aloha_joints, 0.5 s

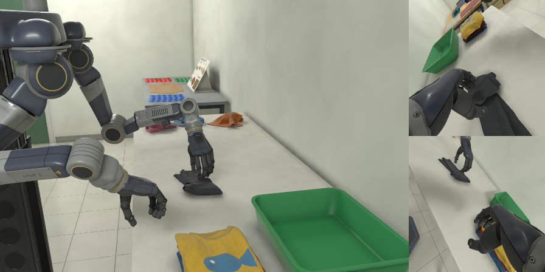R joints -29 -43 58 125 68 -69 -51, 280 -282 917, 8 5 -100, 85 53 9, 41, tips 15 19 124, 21 75 125, 4 75 125, -12 76 122, -27 78 110. L joints 20 26 -31 79 46 -87 -65, 475 89 862, -1 2 -100, -19 98 3, 58, tips 15 -10 125, 21 -83 125, 4 -83 125, -12 -84 122, -27 -85 109. Torso joints 650. Base. Camera 300 -1071 1377, 17 94 -31, 98 -18 -1
[0.354, 0.451, -0.547, 1.387, 0.804, -1.520, -1.141, 0.61, 0.015, -0.010, 0.125, 0.021, -0.083, 0.125, 0.004, -0.083, 0.125, -0.012, -0.084, 0.122, -0.027, -0.085, 0.109, -0.513, -0.756, 1.016, 2.190, 1.184, -1.199, -0.888, 0.43, 0.015, 0.019, 0.124, 0.021, 0.075, 0.125, 0.004, 0.075, 0.125, -0.012, 0.076, 0.122, -0.027, 0.078, 0.110, 0.650, 0.000, 0.000, 0.000]

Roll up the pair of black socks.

[0.188, 0.589, -0.612, 1.360, 0.695, -1.571, -0.896, 0.63, 0.015, -0.009, 0.124, 0.021, -0.084, 0.125, 0.004, -0.084, 0.125, -0.012, -0.085, 0.122, -0.027, -0.087, 0.110, -0.511, -0.757, 1.015, 2.191, 1.184, -1.198, -0.888, 0.43, 0.015, 0.019, 0.124, 0.021, 0.075, 0.125, 0.004, 0.075, 0.125, -0.012, 0.075, 0.122, -0.027, 0.077, 0.110, 0.650, 0.000, 0.000, 0.000]
